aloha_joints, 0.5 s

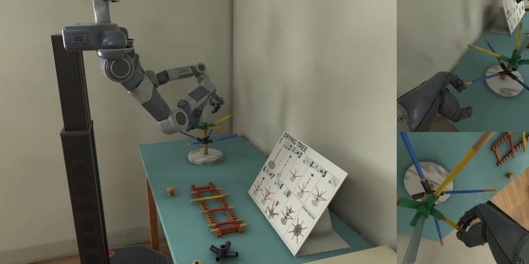R joints -15 43 -37 65 57 -102 135, 368 162 203, -40 79 -46, -18 -56 -81, 5, tips 15 37 124, 24 57 125, 6 57 126, -11 42 56, -22 42 51. L joints 56 58 -53 52 73 -86 -39, 523 396 203, -31 -19 -93, -86 48 19, 43, tips 15 -18 125, 24 -76 125, 6 -76 125, -10 -40 66, -21 -39 60. Torso joints 690. Base. Camera 158 -1484 718, 15 94 -32, 99 -17 -3
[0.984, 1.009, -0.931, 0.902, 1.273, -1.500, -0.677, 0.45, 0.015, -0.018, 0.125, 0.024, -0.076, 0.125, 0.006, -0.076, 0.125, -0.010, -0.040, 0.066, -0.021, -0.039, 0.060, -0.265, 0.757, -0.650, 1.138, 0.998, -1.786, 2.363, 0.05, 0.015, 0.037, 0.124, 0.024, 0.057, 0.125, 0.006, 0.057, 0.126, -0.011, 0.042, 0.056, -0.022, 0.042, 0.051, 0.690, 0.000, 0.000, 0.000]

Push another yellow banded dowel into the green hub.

[0.983, 1.009, -0.931, 0.900, 1.273, -1.500, -0.678, 0.45, 0.015, -0.018, 0.125, 0.024, -0.076, 0.125, 0.006, -0.076, 0.125, -0.010, -0.040, 0.066, -0.021, -0.039, 0.059, -0.276, 0.784, -0.647, 1.075, 0.994, -1.761, 2.326, 0.00, 0.017, 0.047, 0.121, 0.023, 0.052, 0.123, 0.006, 0.053, 0.124, -0.010, 0.042, 0.056, -0.021, 0.041, 0.052, 0.690, 0.000, 0.000, 0.000]
